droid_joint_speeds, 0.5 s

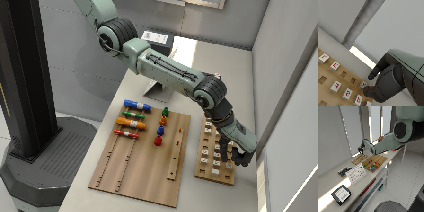R joints 18 47 47 12 -59 -30, 836 -189 60, 0 -10 -100, 99 13 -1, 9, tips 20 37 149, 21 76 150, 8 53 89, -13 49 80. Torso joints 638. Base. Camera 767 -869 805, -20 72 -67, 93 36 11

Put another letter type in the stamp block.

[0.00, 0.00, -0.06, 0.01, 0.05, -0.02, 0.92, 0.000, 0.000, 0.000, 0.000, 0.000, 0.000, 0.000, 0.000, 0.000, 0.000, 0.000, 0.000, 0.000, 0.000, 0.000, 0.000]
